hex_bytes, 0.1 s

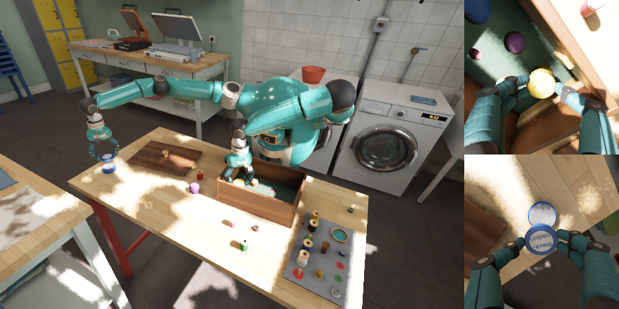R -541 620 830, -1 100 0, -90 -1 -43, 48, tips 0 -34 145, 12 30 146, -12 31 147. L 46 602 658, 2 100 1, -93 2 -36, 37, tips 0 28 145, 12 -26 146, -12 -26 147. Base. Camera 679, 2 58 81, 100 -3 0

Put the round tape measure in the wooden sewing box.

837808815800800800BC78008008008008008008008008007FB7FF834800800800D2E800800800800800800800800800800800800
